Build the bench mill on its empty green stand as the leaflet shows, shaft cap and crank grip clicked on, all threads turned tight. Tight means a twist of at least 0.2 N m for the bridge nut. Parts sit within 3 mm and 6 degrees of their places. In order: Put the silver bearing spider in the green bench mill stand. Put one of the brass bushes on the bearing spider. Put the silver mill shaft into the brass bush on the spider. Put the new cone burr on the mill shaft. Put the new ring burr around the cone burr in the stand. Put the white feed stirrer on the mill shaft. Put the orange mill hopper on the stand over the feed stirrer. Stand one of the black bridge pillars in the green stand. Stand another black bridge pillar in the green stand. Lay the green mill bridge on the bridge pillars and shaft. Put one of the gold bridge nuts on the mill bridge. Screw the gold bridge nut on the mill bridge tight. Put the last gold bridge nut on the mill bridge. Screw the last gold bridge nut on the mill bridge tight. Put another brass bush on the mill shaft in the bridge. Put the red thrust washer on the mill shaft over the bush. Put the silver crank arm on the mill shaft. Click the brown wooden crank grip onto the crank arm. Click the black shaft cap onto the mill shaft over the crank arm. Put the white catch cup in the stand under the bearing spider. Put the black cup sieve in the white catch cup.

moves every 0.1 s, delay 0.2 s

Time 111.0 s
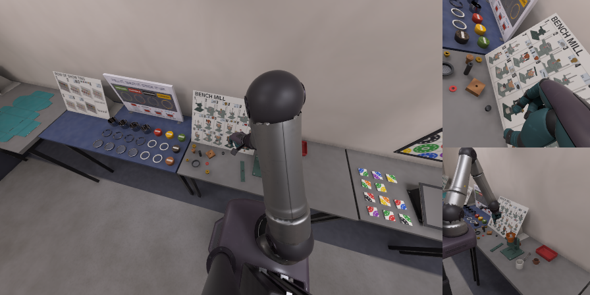C559 R518677358497600504445495583016t515525625i515568626m507543574r490540566l478539559e526546301

R438528515500501500500
R438529515500501500500
R439530515500502500500
R440531515
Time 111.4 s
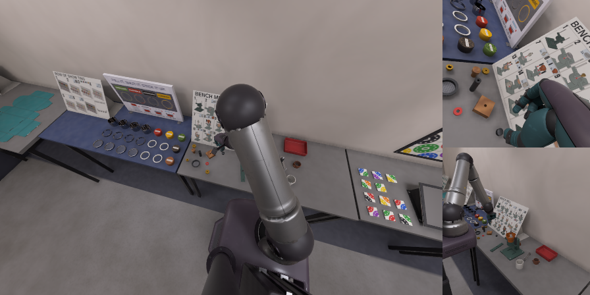C559 R494688364497600503446496584016t515525625i515568626m507543574r490540566l478539559e509557305

R442533515500502499500
R446533514
R455530512e468537500
R467524508500501500500
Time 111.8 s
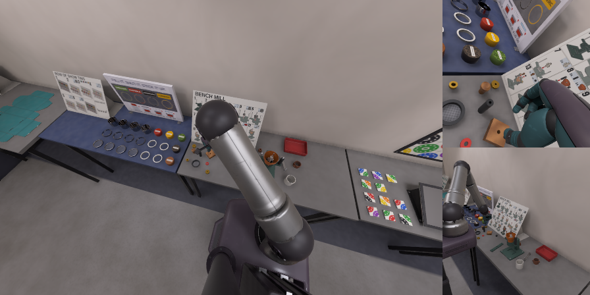C559 R477697368498600502448497585016t515525625i515568626m507543574r490540566l478539559e500566306

R481515504
hold
hold
hold
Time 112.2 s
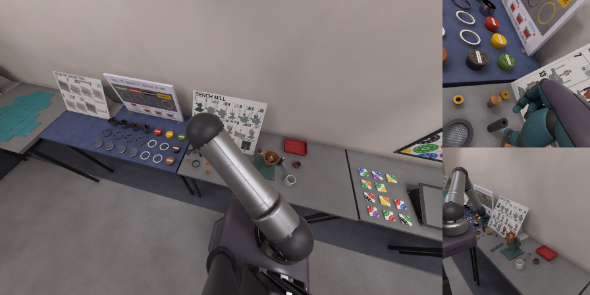C559 R467705371498600502449498586016t515525625i515568626m507543574r490540566l478539559e492576307

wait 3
R501499500
R502498500
hold
hold
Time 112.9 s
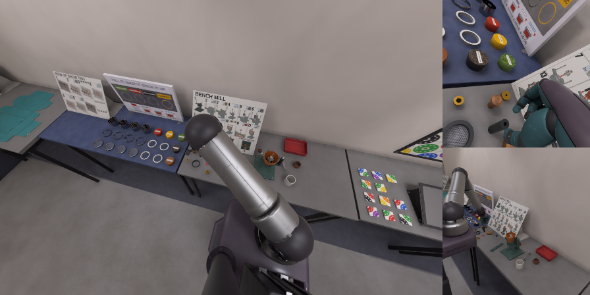C559 R466706371498600502449497586016t515525625i515568626m507543574r490540566l478539559e491577307

hold
hold
R500508498501500500500
R500516497
R500523497
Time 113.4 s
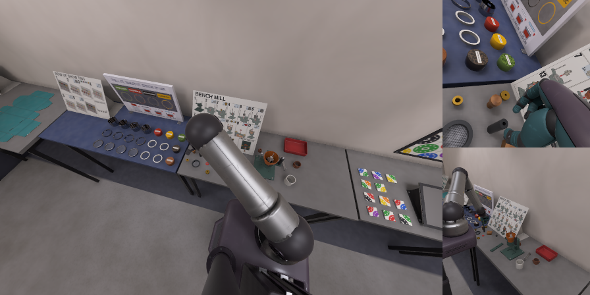C559 R467705372498600502449497586016t515525625i515568626m507543574r490540566l478539559e492577307

R500523498
R500517498
hold
hold
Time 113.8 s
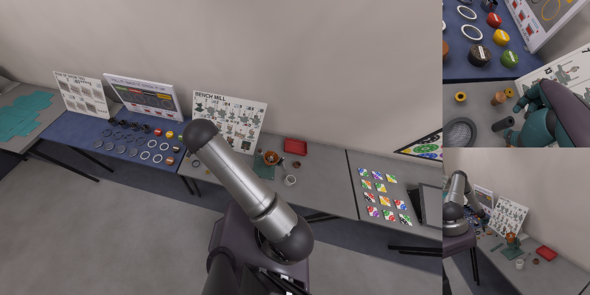C559 R466713371498600503449497586016t515525625i515568626m507543574r490540566l478539559e488584307

Rt501507500i501493500
hold
Rt500506500i500493500
Rt500505500i501493500
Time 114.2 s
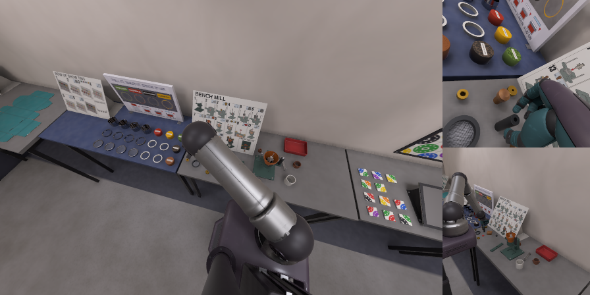C559 R466714371498600503449497586014t515526625i515567626m507543574r490540566l478539559e488585307

Rt500505500i501493500
R501499499t500504498i501495498r500500499
Rt501506497i501494497m500500497r500500497l501501498
hold
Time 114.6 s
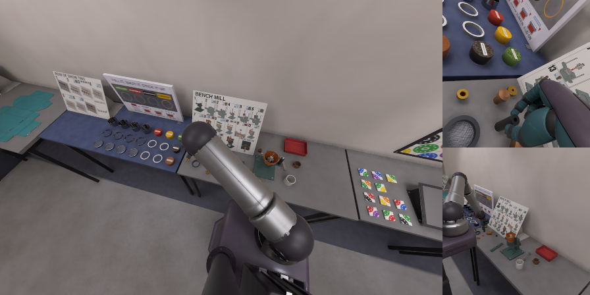C559 R466714371498600503449497586005t515532625i516560627m507543574r490540566l478539559e488585307

Rt501506499m500500497r500500497l501500497
Ri500495499m500500497r500500497l500500498
hold
Rm500500497r500501498l500501498
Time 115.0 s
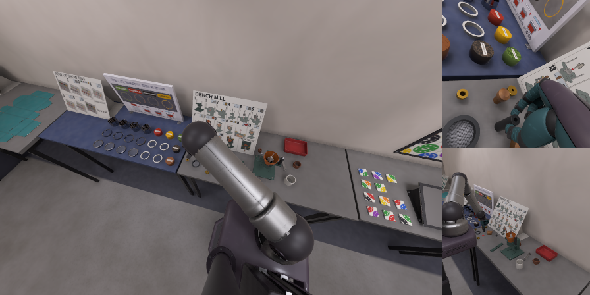C559 R466714371498600503449497586005t515532624i516560625m507543571r490540563l479540557e488585307

hold
R501494499
R501485499500501500500
R504472498
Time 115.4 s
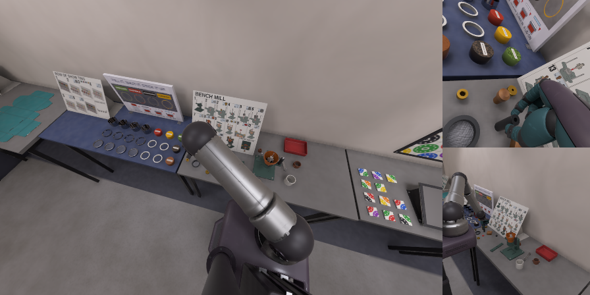C559 R466714371498600503449497586005t515532625i515560626m507543568r490541561l479540555e488585307

R510458497500502500500
R520450494
R530447492500502500500
R539449489500502500500e533451489
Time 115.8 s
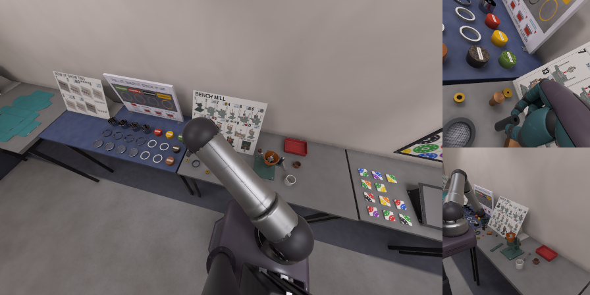C559 R467707371498600503450497586005t515532625i515560626m507543568r490541560l479540554e490579306

R545452488e537453489
R550456487499502500500e540456489
R553460486e544459490
R555463485499502500500e546462490
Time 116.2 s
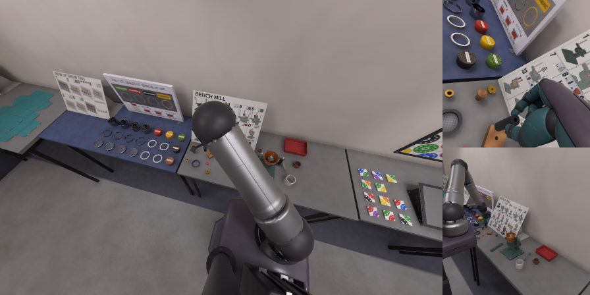C559 R478690368498600503452496587005t515532625i515560626m507543567r490541560l479540554e500562302

R557466485
R558469485500502499500
R560471484
R560473484499501500500
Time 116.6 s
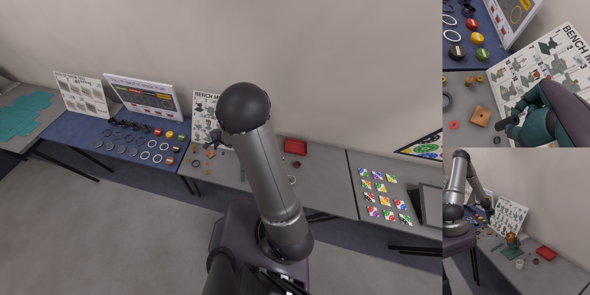C559 R498676364498600503454497589005t515532625i515560626m507543567r490541560l479540554e518546298

R562475484499501500500
R562477484499501500500e544481481
R563479483
R563481483500502500500
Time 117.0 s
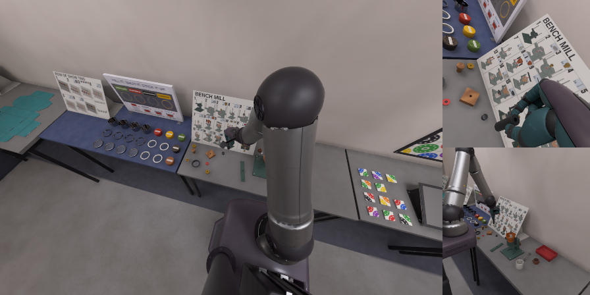C559 R518668359499600502455497589005t515532625i515560626m507543567r490541560l479540554e534538293

R563483483
R563485483499502500500
R562488483
R556492485499501500500
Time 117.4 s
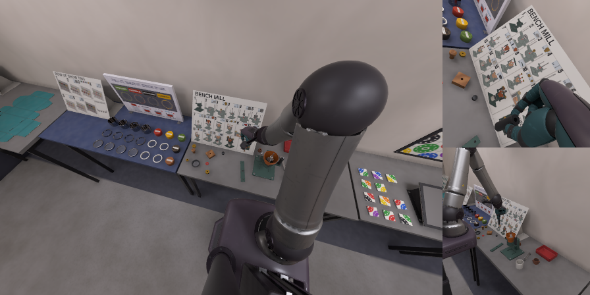C559 R538661354499600503456497590005t515532625i515560626m507543567r490541560l479540554e544534286

R546497487500501500500
R531500491500501500500
R517501494
hold
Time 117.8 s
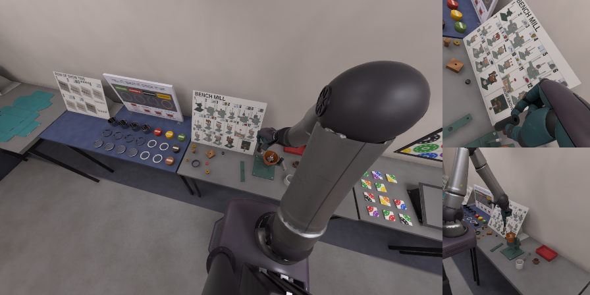C559 R554659350499600502457498590005t515532625i515560626m507543567r490541560l479540554e548533285

hold
R501499499
hold
hold
R500501499
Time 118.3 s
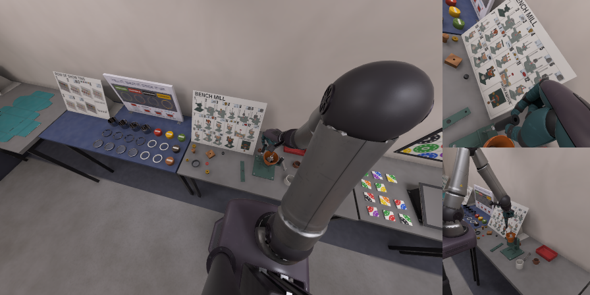C559 R558659349499600502458498591005t515532625i515560626m507543567r490541560l479540554e549534285

R500503499
R500505498
R501505498
R501506498
R500505499
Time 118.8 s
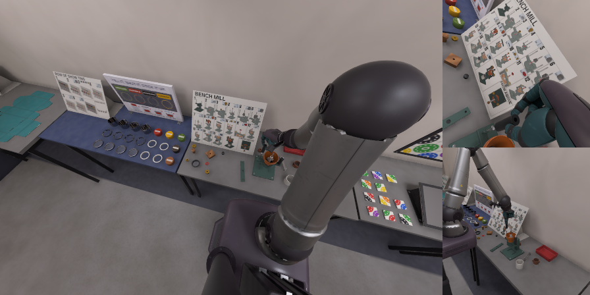C559 R558660349499600502458498591005t515532625i515560626m507543567r490541560l479540554e550534286

R500504499
R500502499
hold
hold
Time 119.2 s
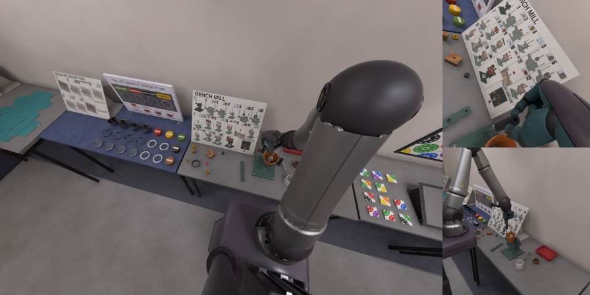C559 R558662349499600502458498591005t515532625i515560626m507543567r490541560l479540554e550535288

hold
hold
R500500498
hold
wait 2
